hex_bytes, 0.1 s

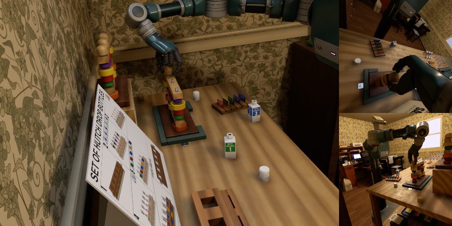R -41 392 1113, -1 100 -1, 89 0 -45, 40, tips 15 19 125, 23 74 126, 7 74 125, -10 40 66, -22 39 59. Base. Camera 572, -5 45 89, 100 10 0

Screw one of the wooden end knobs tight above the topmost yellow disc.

7F97FE80980B801817AB87FD8558008007A68008007B2800800800800800800800800800800
